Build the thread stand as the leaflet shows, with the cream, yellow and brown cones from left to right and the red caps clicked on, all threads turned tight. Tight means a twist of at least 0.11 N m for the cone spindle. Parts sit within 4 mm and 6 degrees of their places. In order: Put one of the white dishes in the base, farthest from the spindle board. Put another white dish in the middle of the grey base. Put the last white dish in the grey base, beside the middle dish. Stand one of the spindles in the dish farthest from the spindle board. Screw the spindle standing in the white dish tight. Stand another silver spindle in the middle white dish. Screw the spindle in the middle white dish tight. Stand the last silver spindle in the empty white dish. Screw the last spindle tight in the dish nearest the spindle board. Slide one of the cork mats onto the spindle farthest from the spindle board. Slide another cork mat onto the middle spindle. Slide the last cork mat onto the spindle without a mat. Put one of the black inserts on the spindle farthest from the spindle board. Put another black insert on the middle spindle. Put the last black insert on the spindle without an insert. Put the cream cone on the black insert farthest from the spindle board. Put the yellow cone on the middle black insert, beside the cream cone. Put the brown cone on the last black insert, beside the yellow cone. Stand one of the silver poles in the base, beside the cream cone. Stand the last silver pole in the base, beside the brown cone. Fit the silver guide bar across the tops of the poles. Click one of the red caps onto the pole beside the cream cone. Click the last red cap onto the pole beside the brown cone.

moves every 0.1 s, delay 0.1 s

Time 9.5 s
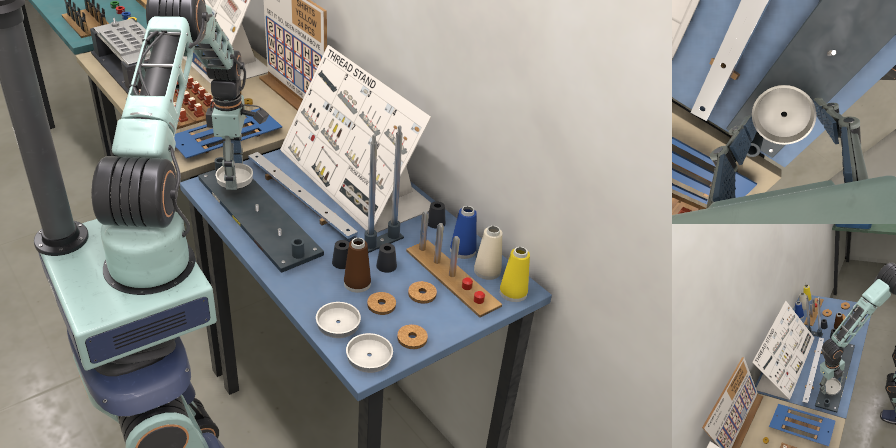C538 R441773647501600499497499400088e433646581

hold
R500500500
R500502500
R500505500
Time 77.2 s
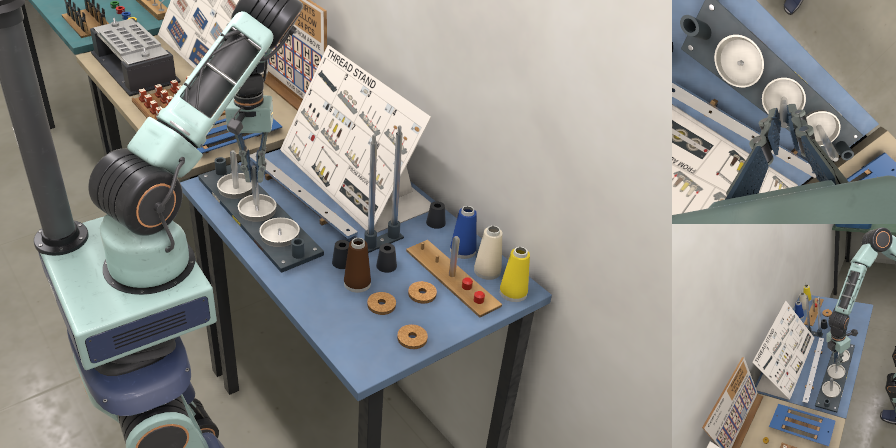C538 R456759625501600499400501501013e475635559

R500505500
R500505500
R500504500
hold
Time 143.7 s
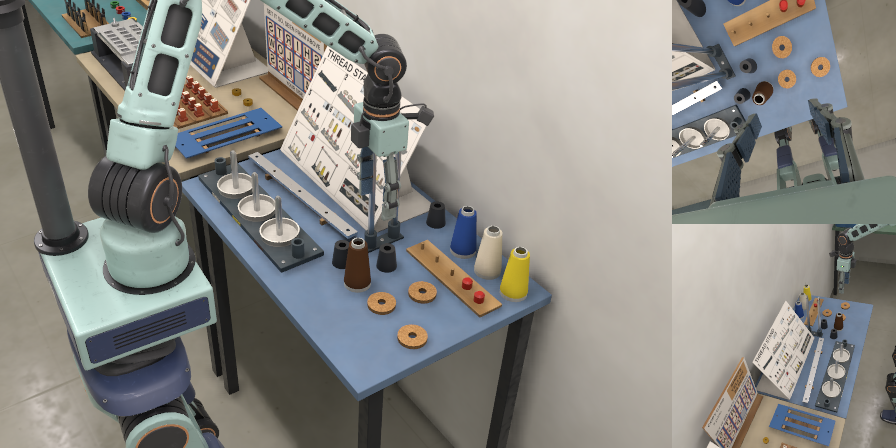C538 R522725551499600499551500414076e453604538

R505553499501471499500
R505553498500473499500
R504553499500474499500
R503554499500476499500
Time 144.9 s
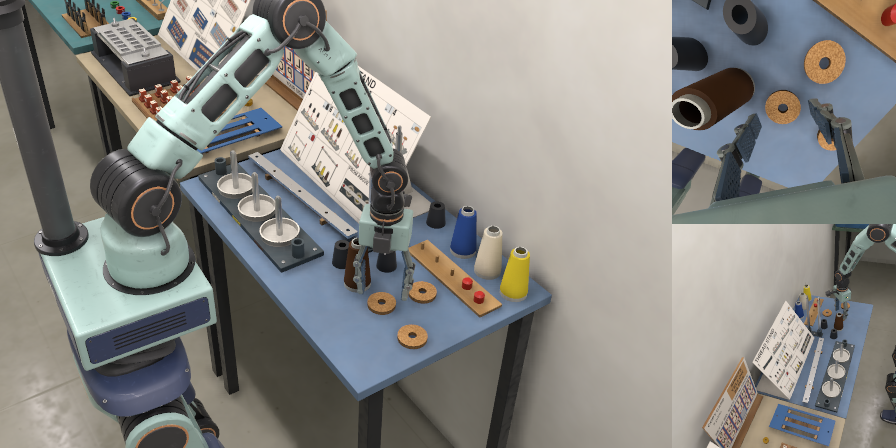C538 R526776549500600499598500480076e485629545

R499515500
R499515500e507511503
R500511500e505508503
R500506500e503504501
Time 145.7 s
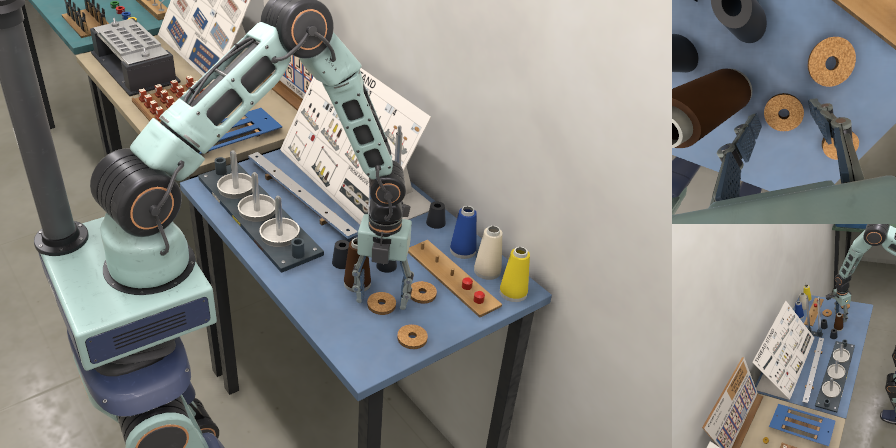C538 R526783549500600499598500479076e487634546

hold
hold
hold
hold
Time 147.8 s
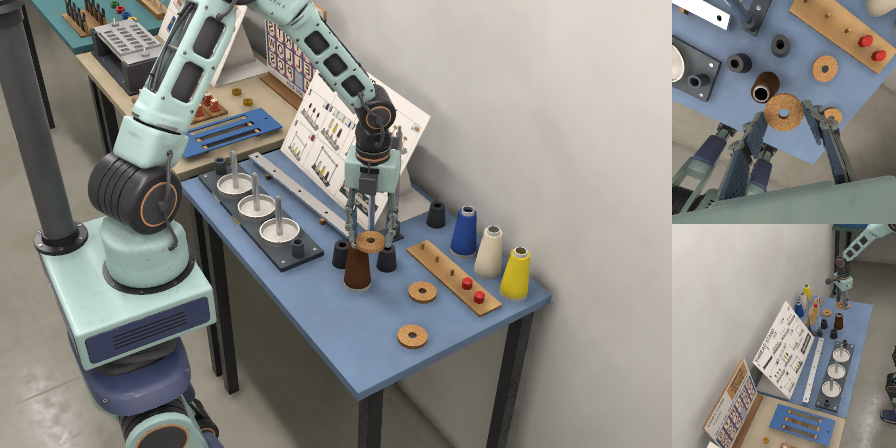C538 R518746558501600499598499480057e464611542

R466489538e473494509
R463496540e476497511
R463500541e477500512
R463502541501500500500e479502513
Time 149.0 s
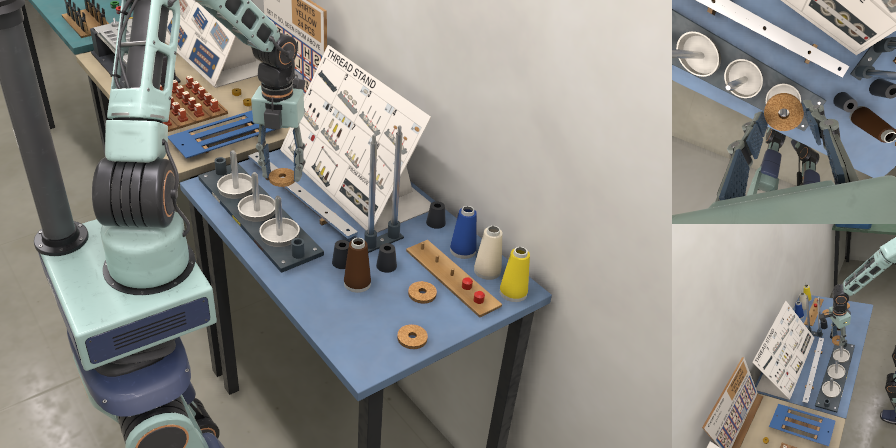C538 R471744609501600499598499480057e433614558

R467505542
R467505542
R467505543
R467505543
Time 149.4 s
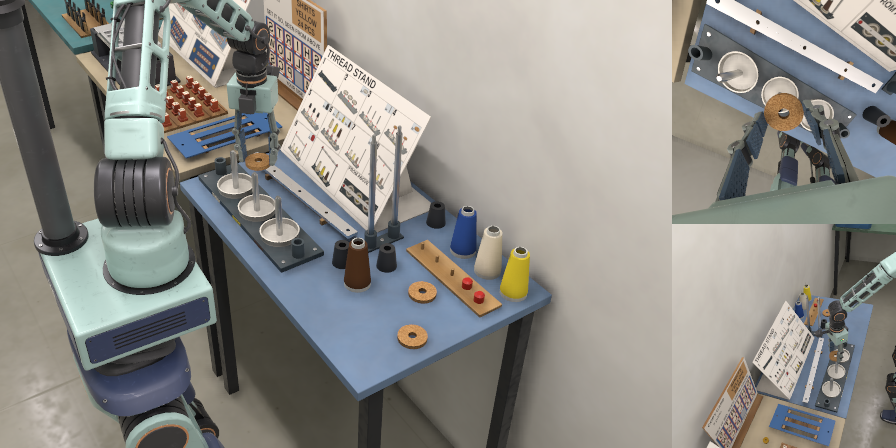C538 R459746625501600499598499480057e426621566

R469506540e485524518
R472506537e487524516
R479504528e492519512
R487503517e495511507
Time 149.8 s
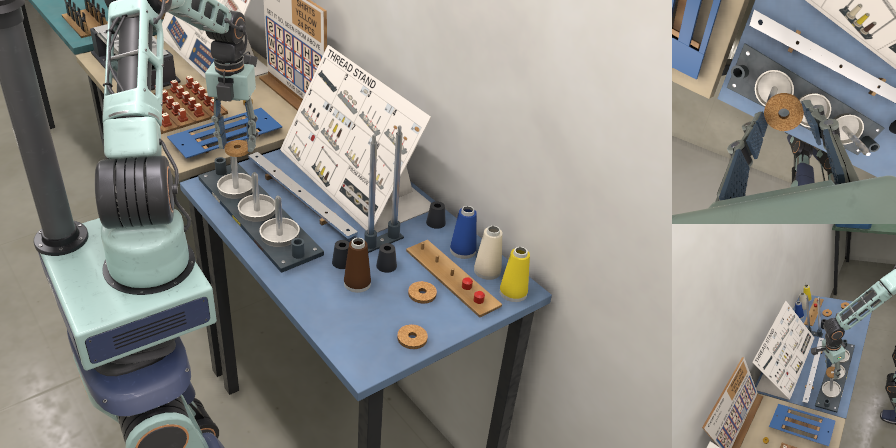C538 R444749644501600499598498480057e419632574

R494501507
hold
hold
hold
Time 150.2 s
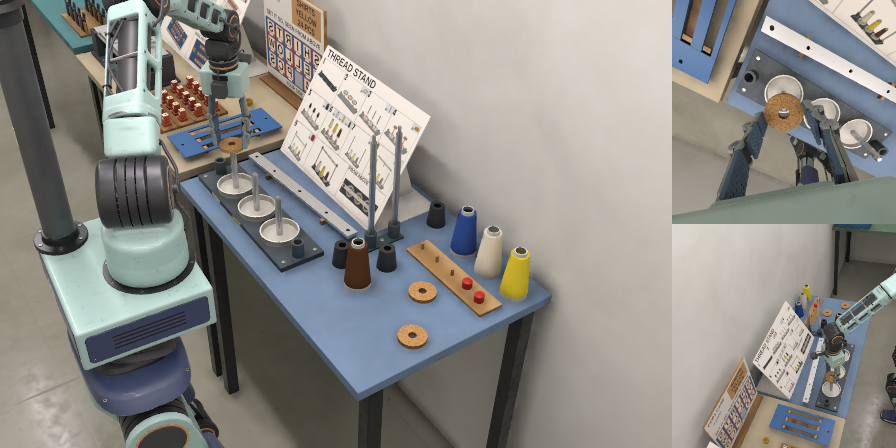C538 R441749647501600499598499480057e418635576

R501505500
R501511500
R500521501
R500529500
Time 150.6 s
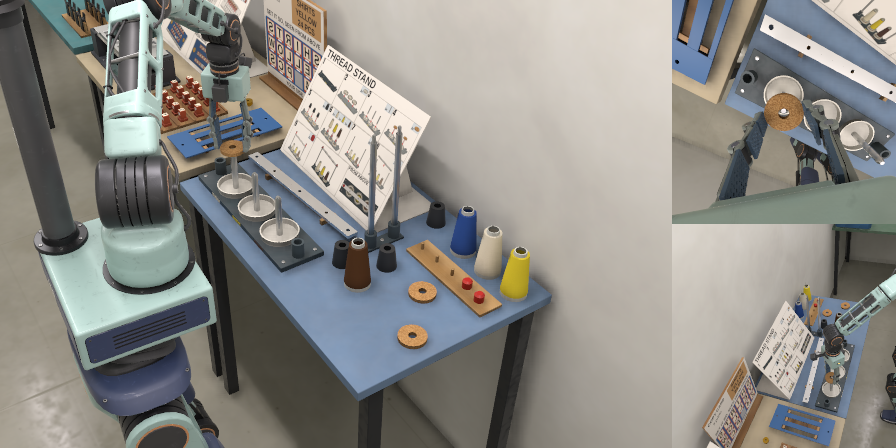C538 R442752647501600499598499480057e418636576

R500535500
R500536500
R500534500
R500531500
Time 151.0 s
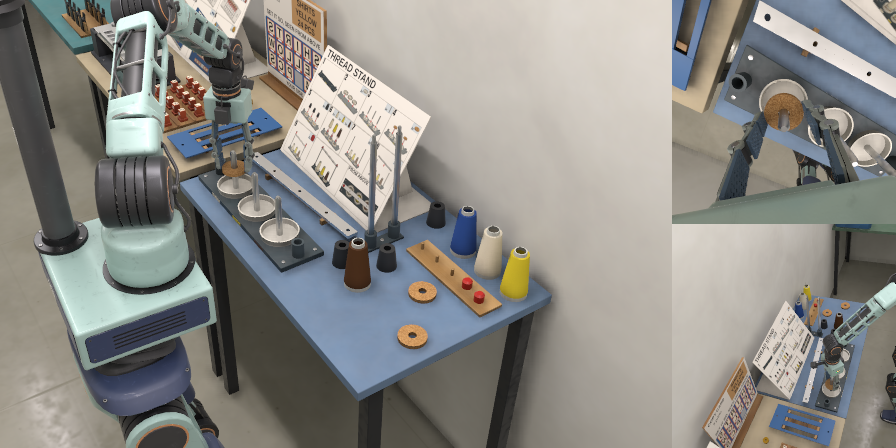C538 R442768647501600499598499480057e419644581

R500523500
R500515500500500501510
R500507500500500501506
hold
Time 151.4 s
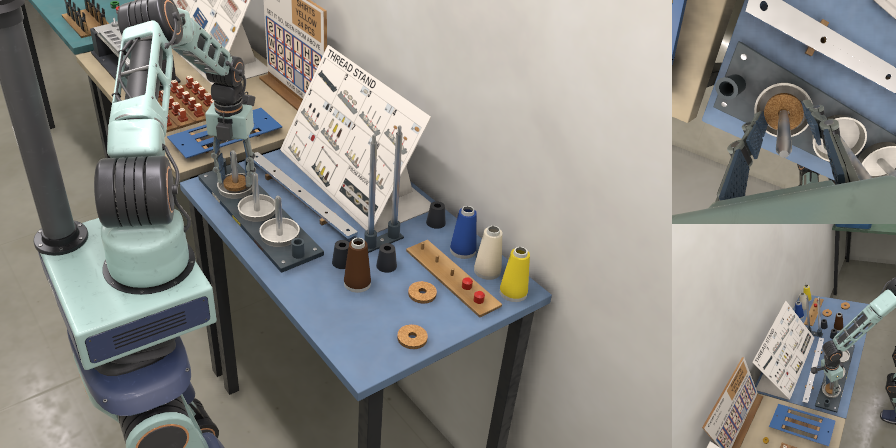C538 R442776647500600499598499480060e420651583

hold
hold
hold
R500491500
R500480499500500500513e494487494
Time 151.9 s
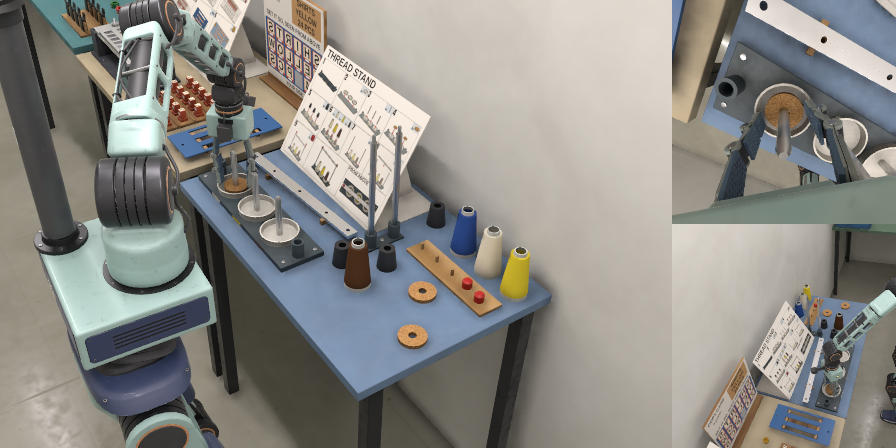C538 R442776647500600499598500480063e421651583

R501466496
R503456492
R508452486
R511455478
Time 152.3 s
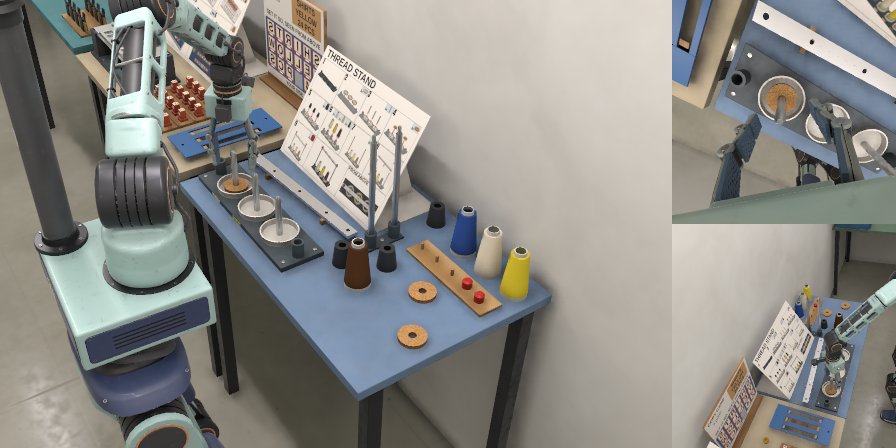C538 R442760645500600500598500480076e419641579

R515461470
R519468464
R522475460
R525481457
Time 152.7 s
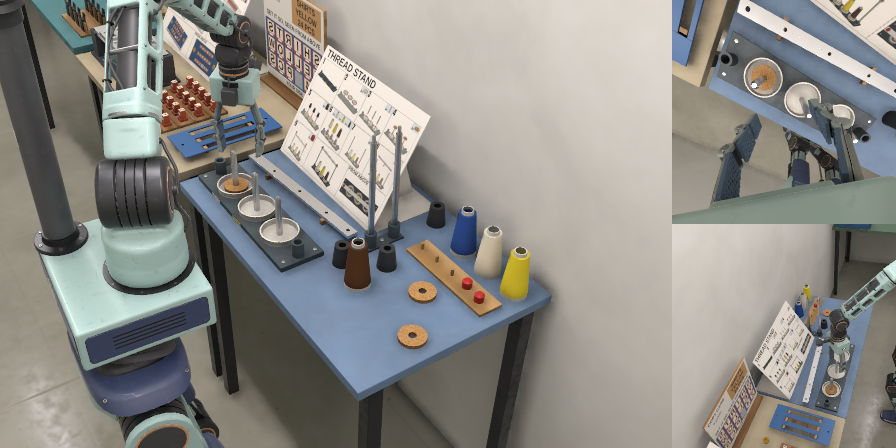C538 R449745631500600500598500480076e421624568

R528488457e508477477
R530492457
R532495458
R535498459
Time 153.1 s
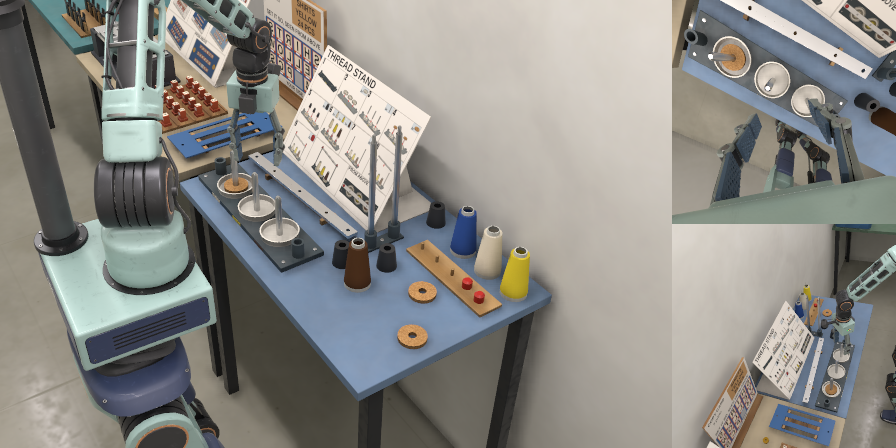C538 R462739613500600500598500480076e426613558

R539501462
R541502466
R543504470
R545506472
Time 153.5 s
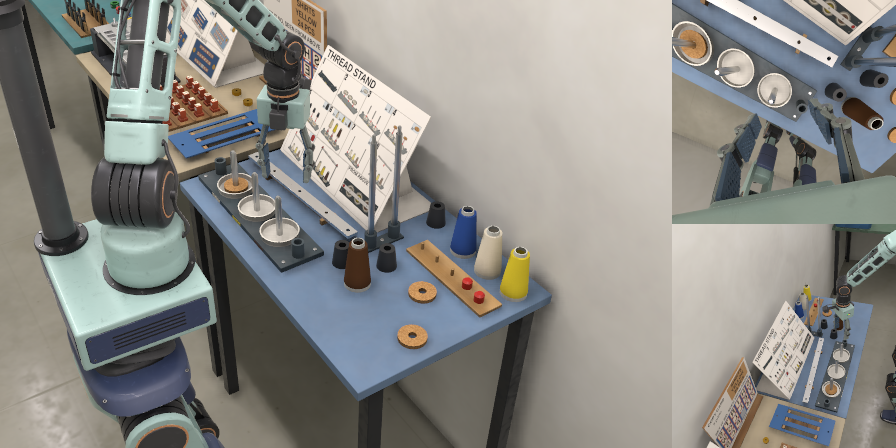C538 R476740599500600500598500480076e435609551

R546507475e522506502
R547508477
R546509478
R548510478
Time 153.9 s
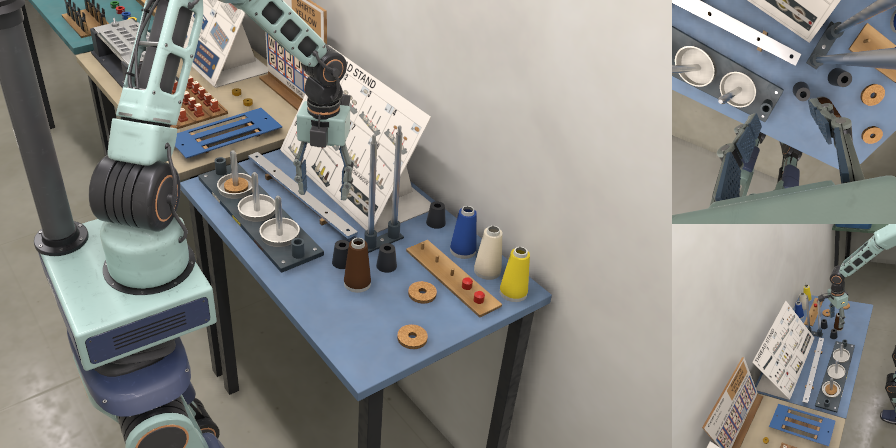C538 R499743587499600499598501480076e446611552

R546510477
R545510476
R544512475
R544516475
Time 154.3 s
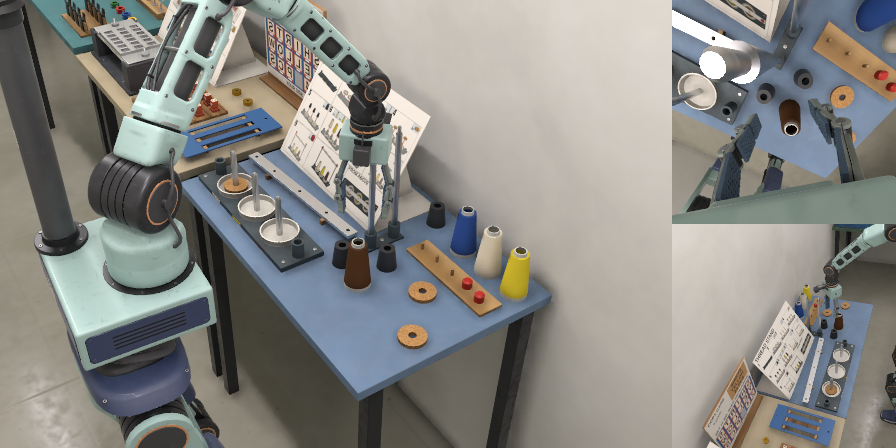C538 R519747577499600499598501480076e460616551

R542520475
R539524475e530521498
R535530476
R531535478
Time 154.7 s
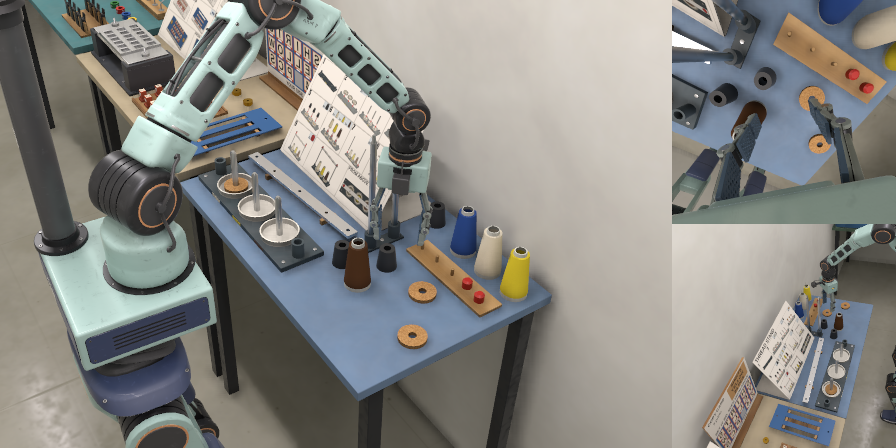C538 R537757566499600499598501480076e475625550

R525539481
R519538486
R512530491
R507519495
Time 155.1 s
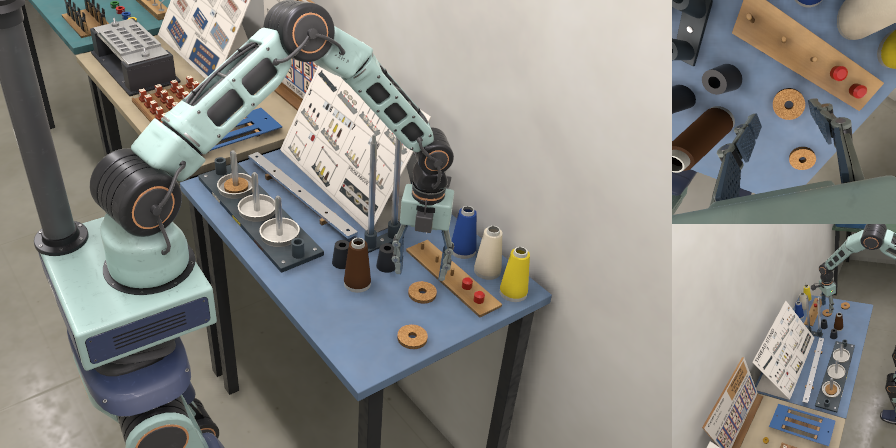C538 R547773559498600499598501480076e488638549

R502508498
R500502500
hold
hold
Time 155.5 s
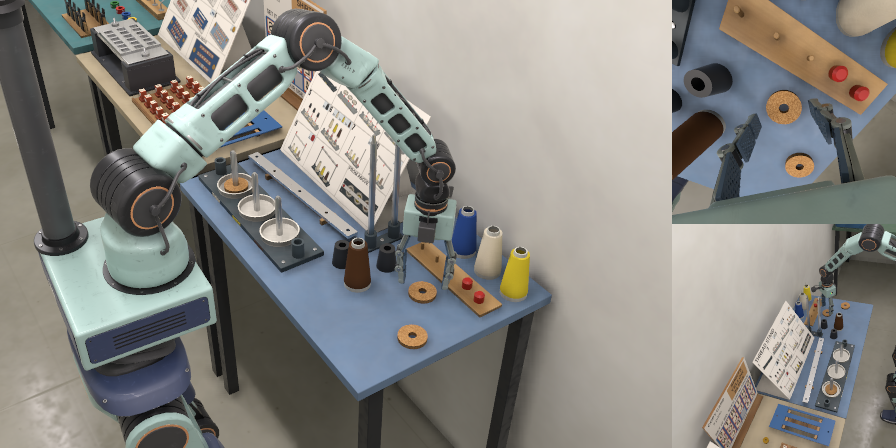C538 R548777558499600499598501480076e491641548

R500508500
R500515500500501499500
R500515500
R500510500500500500500
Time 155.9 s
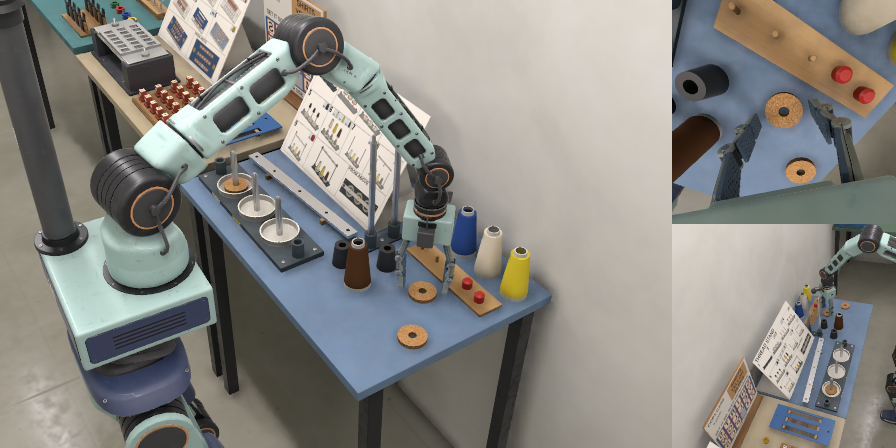C538 R548781558500600499598500479076e492643549

R500506500
hold
hold
R500499499500500500472
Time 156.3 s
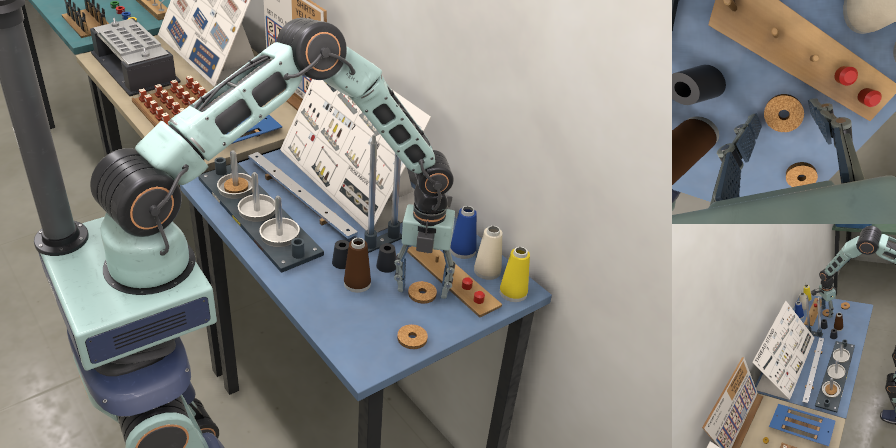C538 R548783558500600499598500480076e493645549

hold
R500500500
hold
hold
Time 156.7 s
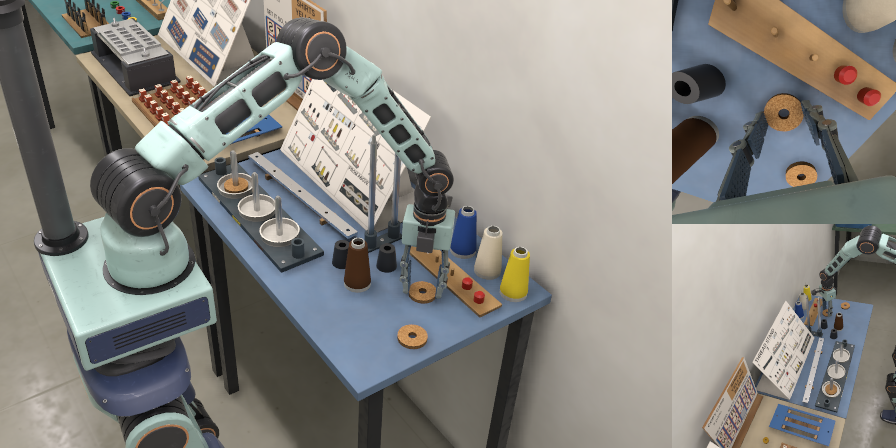C538 R548783558500600499598500479054e493645549

hold
R500500500500500500493
hold
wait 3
R500492500
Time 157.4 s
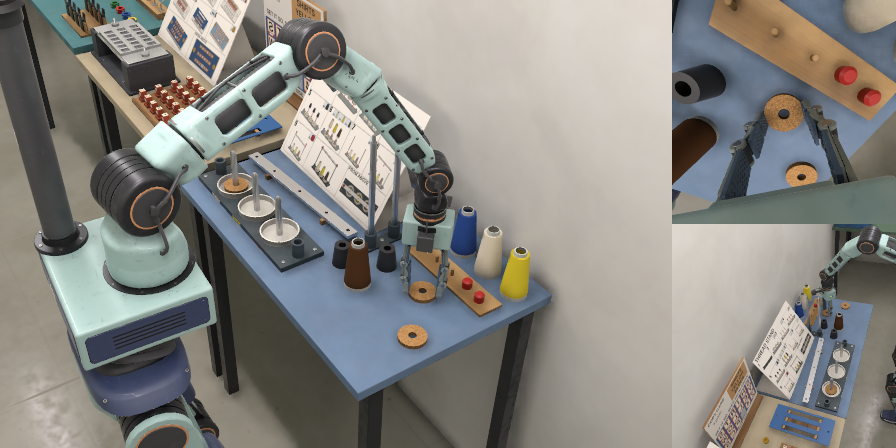C538 R548783558500600499598500480053e493645549

R498481501
R492468506e483476503
R484459511e475469505
R477457516e470467505
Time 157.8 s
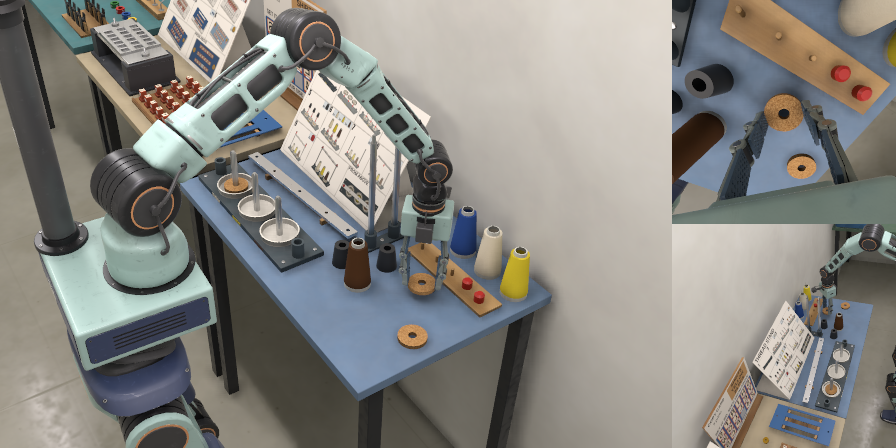C538 R547777558500600499598500480053e489639549

R473460519e468469505
R469465522e466472505
R467467524e466475505
R464471526e466478504
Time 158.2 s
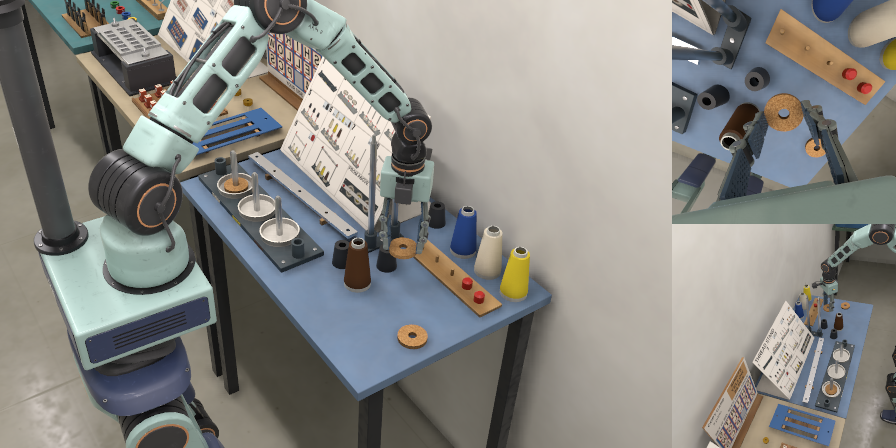C538 R537759565500600499598499479053e475625550

R463474527e467481504
R462479529e467484504
R460483530
R460489531
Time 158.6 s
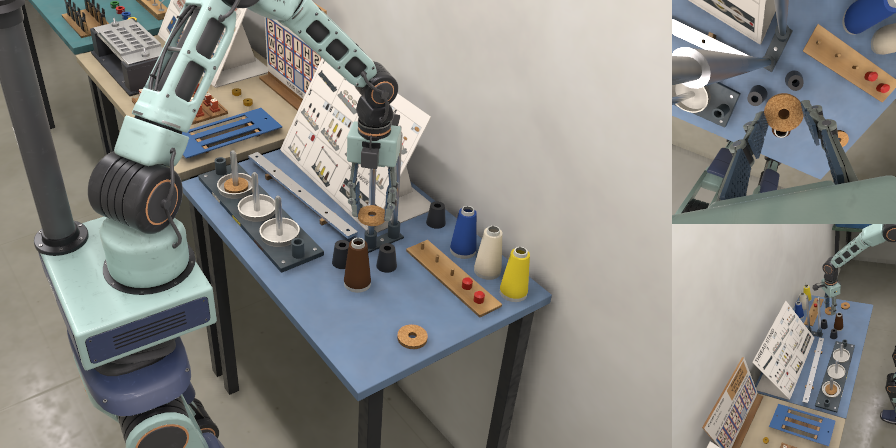C538 R519746578500600499598500479053e460616552

R459494532
R458498533
R458501532
R458504532e475502511
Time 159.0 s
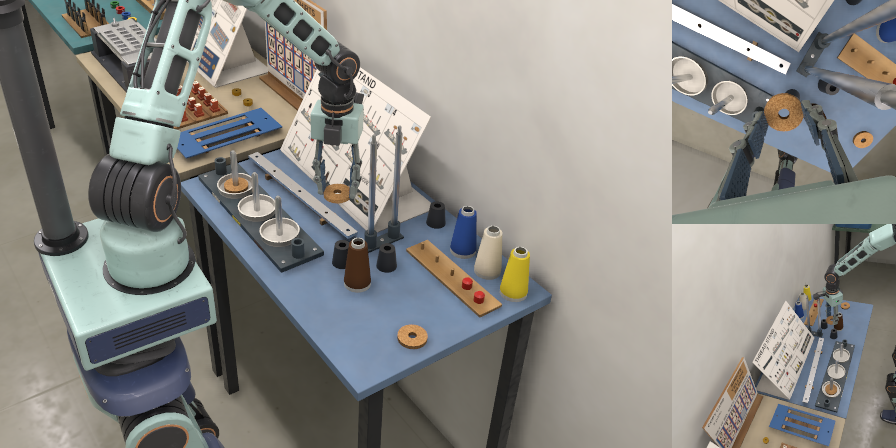C538 R503743590500600499598499479053e449614554

R458506532501500500500e475505513
R458507532
R458506532
R458506532
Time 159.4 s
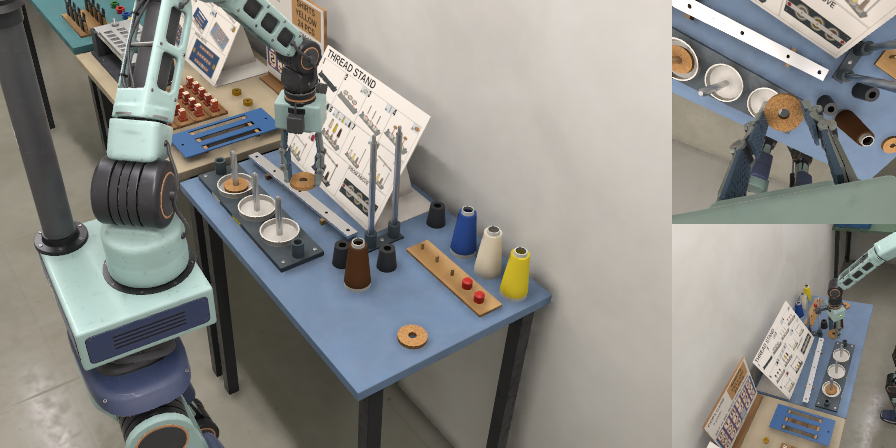C538 R485745604501600499598499479053e438615559

R458508531
R460507530
R463506527
R473504520
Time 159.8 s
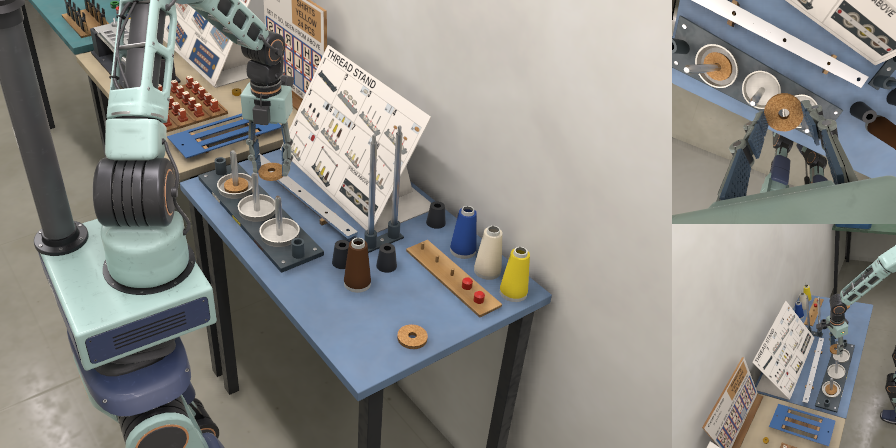C538 R465748619501600499598499479053e429619564

R483503512
R493501506
hold
hold
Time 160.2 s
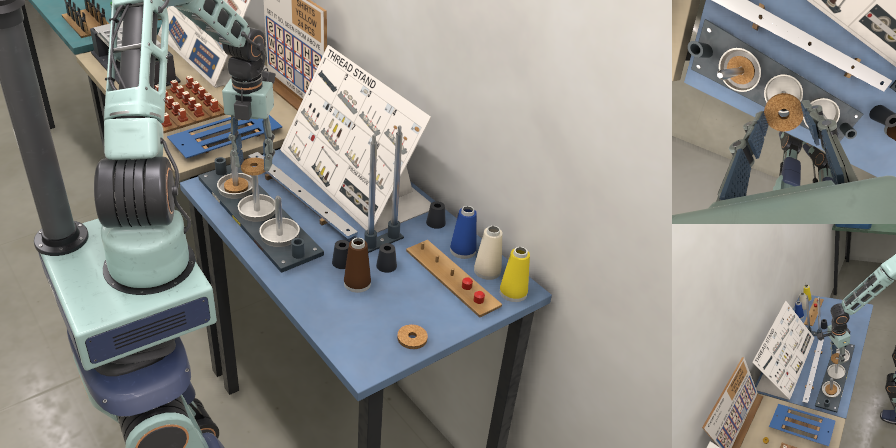C538 R456749625501600499598499479053e425622566

hold
R500503500
R500508499
R500515499e499509507
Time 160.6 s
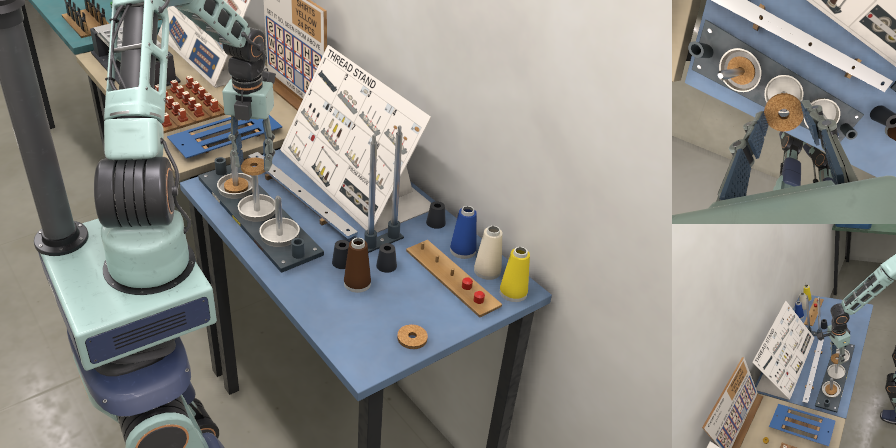C538 R456750625501600500598499479053e425622567

R500522500e500512510
R500527501e502515512
R500530500e504517513
R500530500e504517512
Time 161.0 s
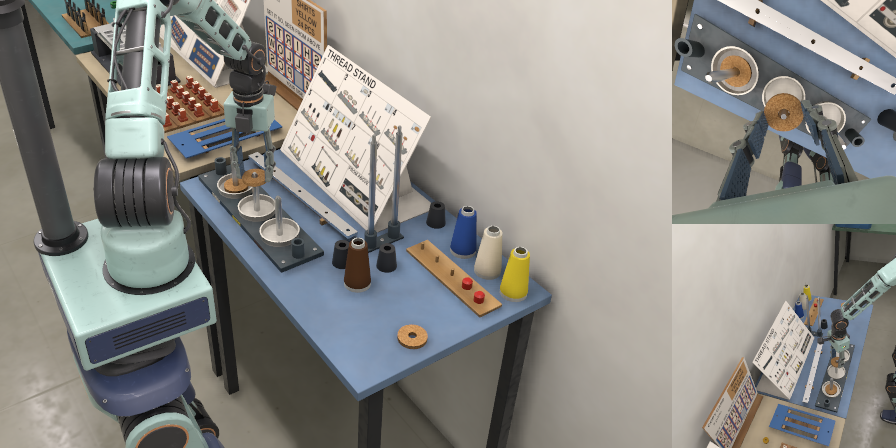C538 R456759625501600499598499479053e425627571

R500529500
R500527500
R500524500
R500517500
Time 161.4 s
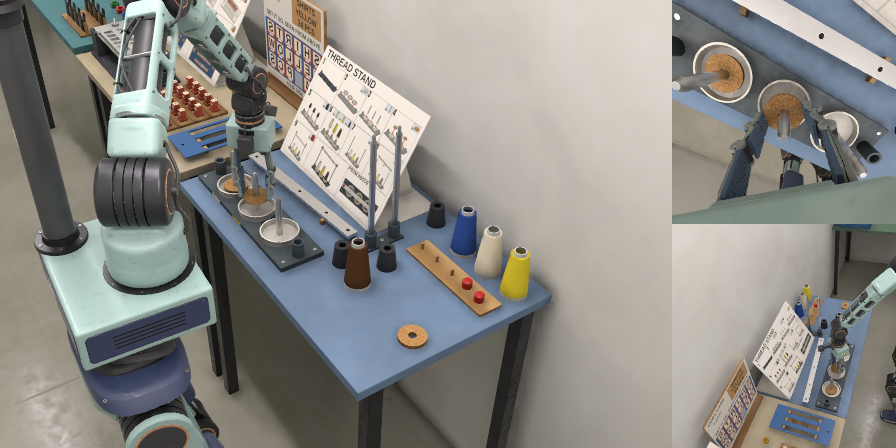C538 R456770625501600499598499479053e427635576

R500510500500500500510
R500505500
hold
hold
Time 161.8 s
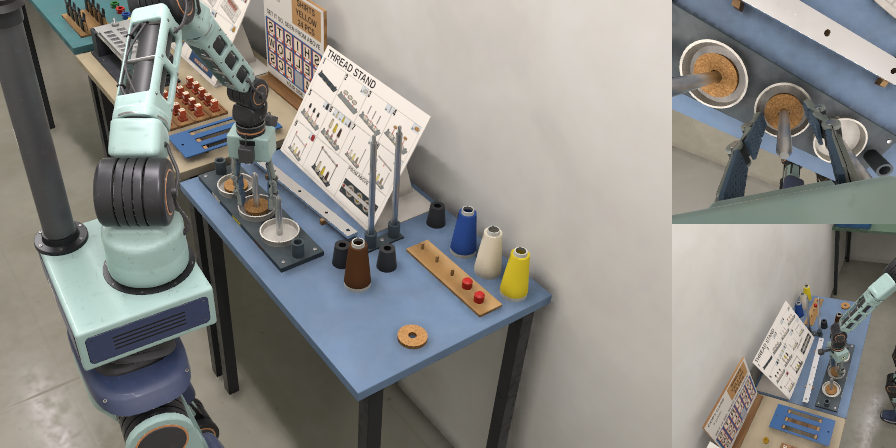C538 R456777625501600499598499479064e428638578

hold
hold
R500491499
R500480498500500500512
R502466494
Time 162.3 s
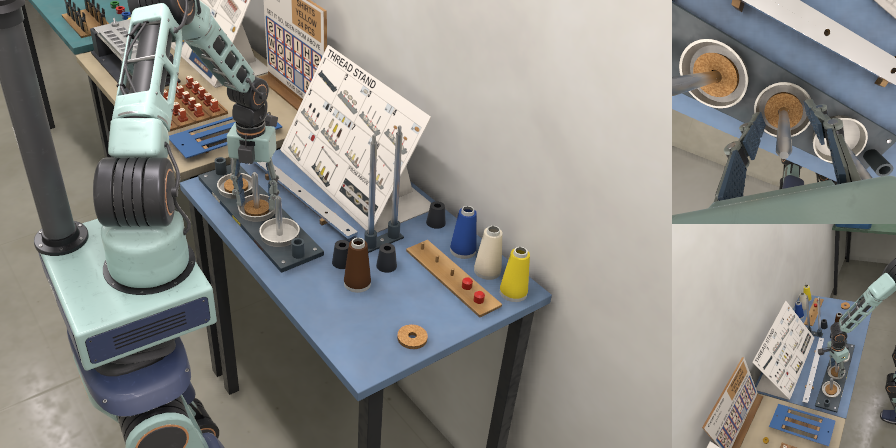C538 R456776625501600499598499479064e428637577

R504457487
R508455477
R511459469e499465471
R514466463e502468470
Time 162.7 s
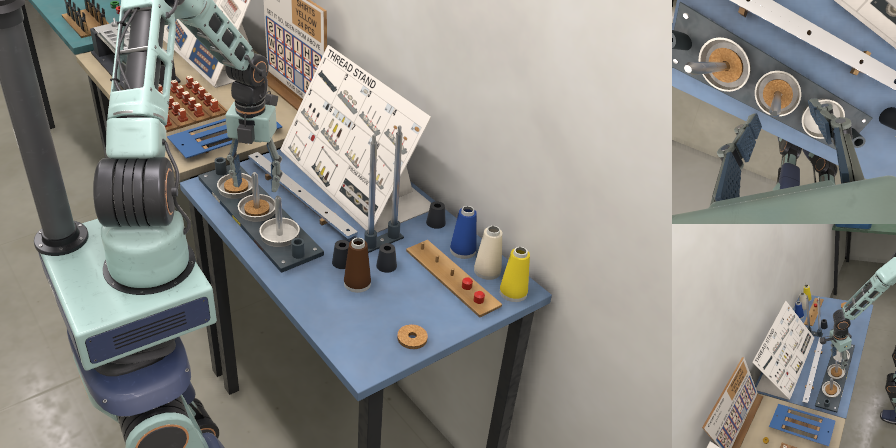C538 R458759619501600500598499479076e427624568

R517473460e506472471
R522479456e509476472
R525484454e512480474
R527492455e515485478
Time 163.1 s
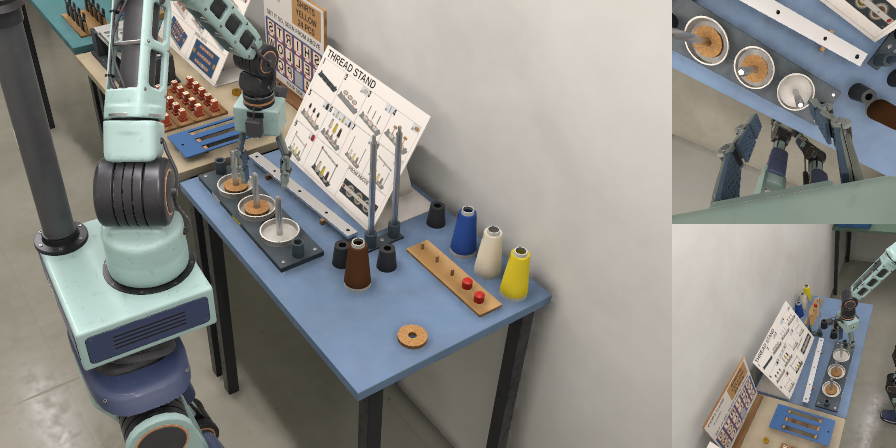C538 R464747604501600500598500479076e430611555

R530498457e517490483
R532503458e519494488
R533506459e521497491
R534509460e524501494
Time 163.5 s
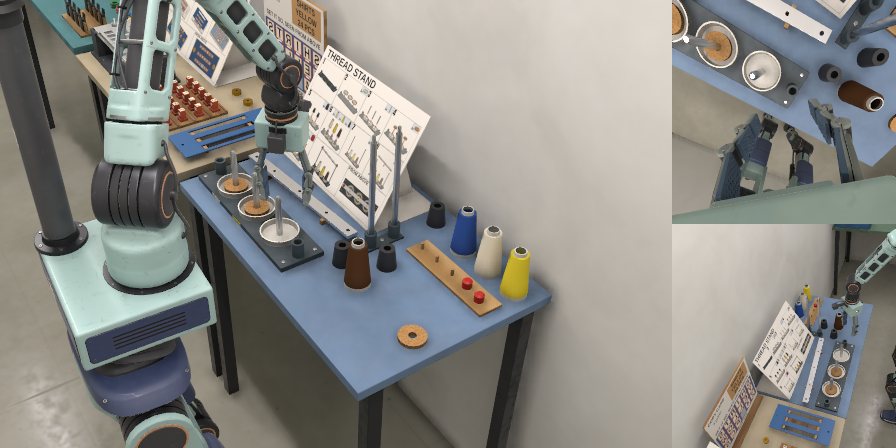C538 R478744583500600500598500480076e438606546

R535512462
R536514464
R537515464
R538516464
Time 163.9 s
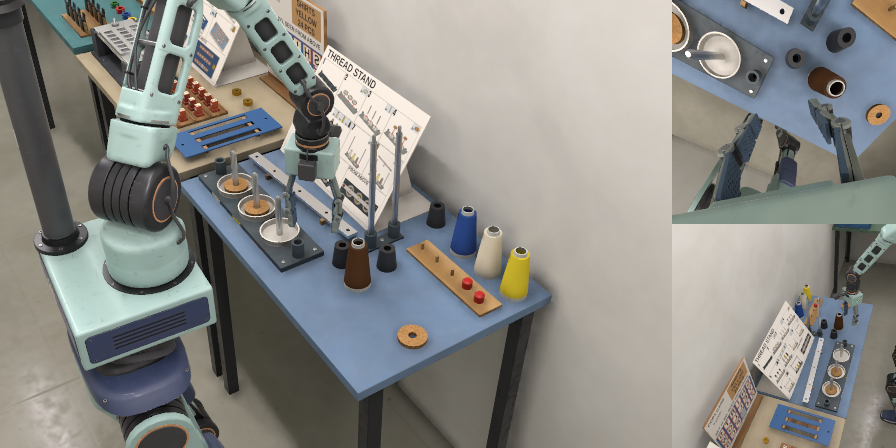C538 R493749566500600500598500480076e450607544

R538516466
R538517467
R539517467e534516493
R538518468
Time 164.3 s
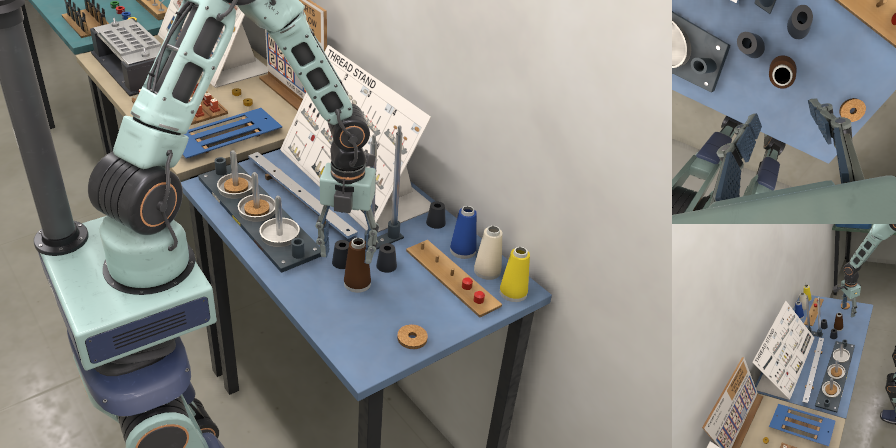C538 R510756551499600499598500480076e466612541

R538519468
R538520468
R537522470
R534524471
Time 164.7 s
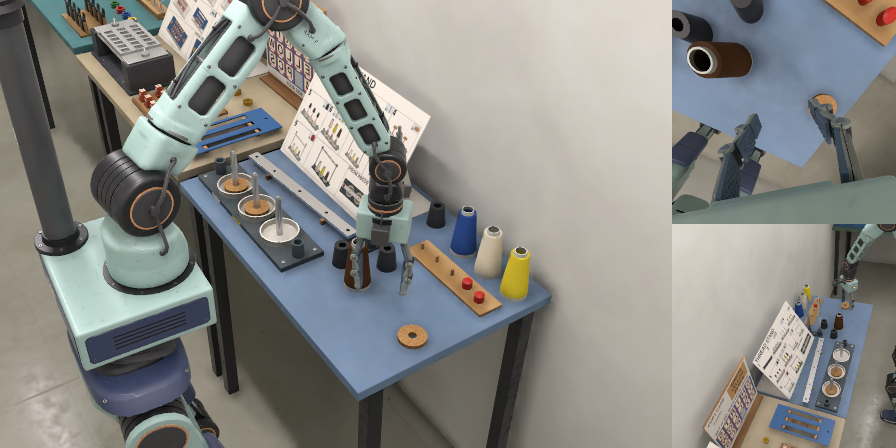C538 R527765538499600499598501480076e481620536

R529525474
R520521481
R511514489
R504506496
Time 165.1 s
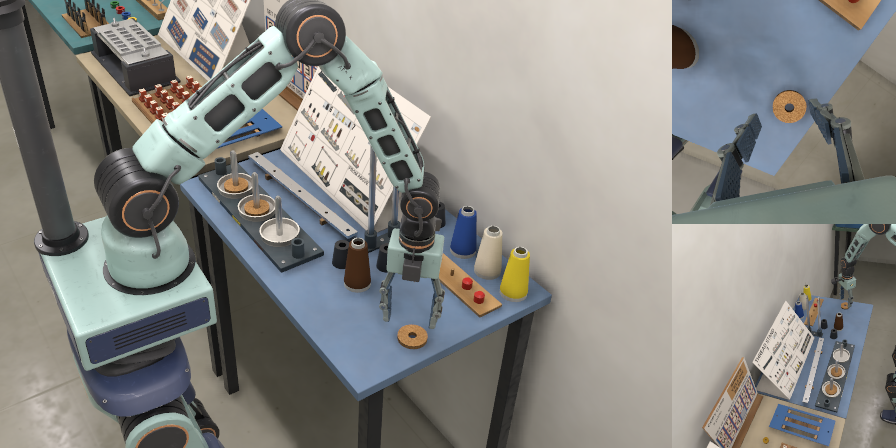C538 R538774528499600499598501480076e494630530

hold
R500500500
hold
R500501500
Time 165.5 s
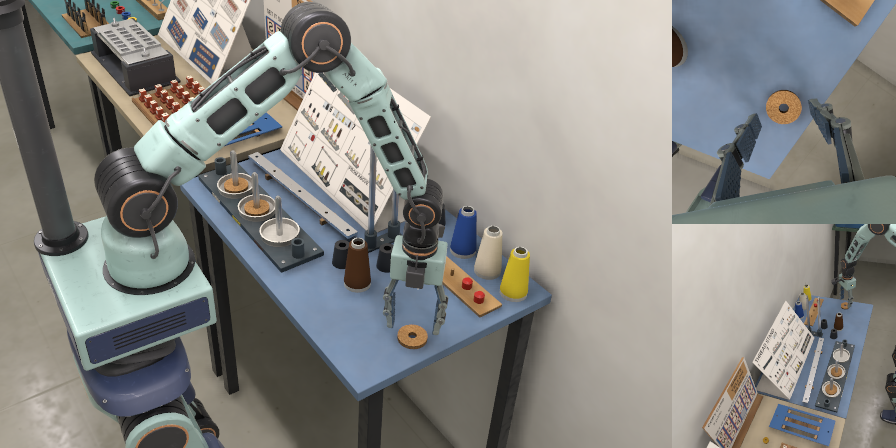C538 R540777526500600499598500480076e495631529

R500507500
R499514500e506511504
R500515500
R500511501
